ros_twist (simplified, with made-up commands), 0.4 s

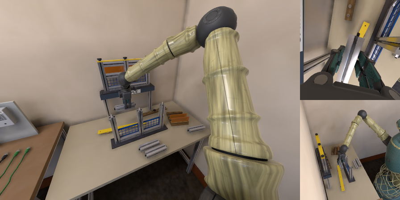R 786 -232 258, 26 -4 -97, -96 12 -26, 40. Base. Head -31 30. Camera 128 -47 679, 74 -44 -50, -51 -86 0

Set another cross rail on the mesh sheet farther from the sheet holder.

twist: {linear: {x: -0.120, y: 0.080, z: 0.131}, angular: {x: 0.03, y: 0.16, z: 0.02}}
gripper: {position: 0.027}
cmd_vel: {linear: {x: 0.000, y: 0.000}, angular: {z: 0.000}}
head: {pan: 0.00, tilt: 0.00}
